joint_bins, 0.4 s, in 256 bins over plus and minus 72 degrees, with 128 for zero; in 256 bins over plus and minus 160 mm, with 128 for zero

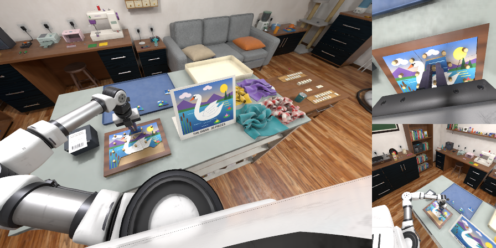R joints -77 100 99 111 85 78 -43, 671 177 70, 1 1 -100, 17 -99 0, 10. Torso joints 630. Base. Camera 243 -16 613, 59 -13 -80, -21 -98 0

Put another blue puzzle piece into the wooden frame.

98 131 128 152 131 124 137 1 128 128 128 128
